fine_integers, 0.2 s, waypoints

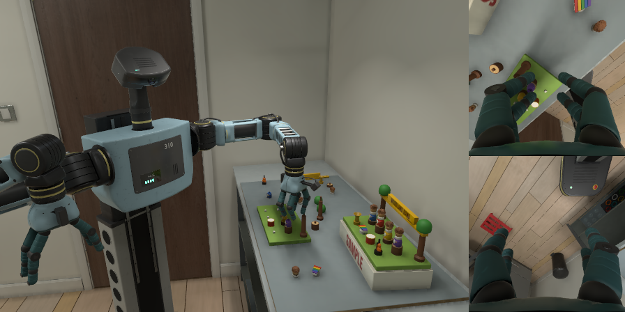R 280 -370 270, 0 0 -100, 0 100 0, 112, tips 19 -66 131, 19 66 131, -19 66 131, -19 -66 131. L 434 277 146, -1 0 -100, -9 -100 0, 34, tips 18 25 131, 19 -25 131, -19 -25 131, -19 25 131. Base. Camera 926 -560 652, -63 71 -30, 76 65 -5
27999,-36983,26990,-2,-31399,9,11170,1858,-6592,13113,1857,6580,13117,-1857,6579,13118,-1857,-6578,13118,43381,27657,14606,-31367,1432,125,3380,1831,2458,13108,1857,-2541,13092,-1857,-2492,13125,-1857,2488,13070,0,0,0

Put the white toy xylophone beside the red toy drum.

27984,-36996,26983,-3,-31406,-3,11170,1858,-6583,13116,1857,6567,13123,-1857,6567,13123,-1857,-6567,13123,48025,25278,12254,-29949,9364,-3,3387,1832,2453,13112,1857,-2549,13085,-1857,-2420,13046,-1857,2496,13065,-4,-4,-3
